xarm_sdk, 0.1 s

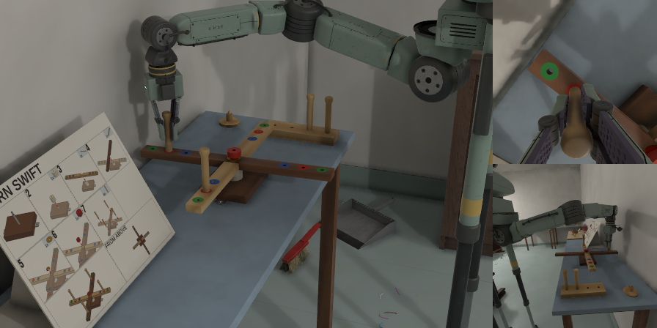R 821 207 117, -3 -1 -100, -74 -68 3, 14. Base. Camera -56 1764 898, 36 -82 -44, -92 -39 -1
arm.set_servo_cartesian([821.4, 206.7, 116.5, 178.5, 0.5, -47.4])
arm.set_gripper_position(96)
base.move(0.0, 0.0, 0.0)

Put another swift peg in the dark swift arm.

arm.set_servo_cartesian([819.9, 205.0, 120.5, 179.0, 0.3, -47.5])
arm.set_gripper_position(2)
base.move(-0.1, -0.3, 0.0)
